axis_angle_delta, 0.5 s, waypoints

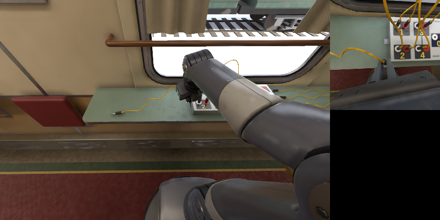R 423 47 120, 38 -8 -92, 26 -95 19, 12. Base. Head 0 50. Camera 18 154 521, 65 0 -76, 0 -100 0

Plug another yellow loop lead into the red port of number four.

position: -0.5 -14.2 0.1; rotation: 0.58 -0.59 -0.57 21.8; gripper: 0.0
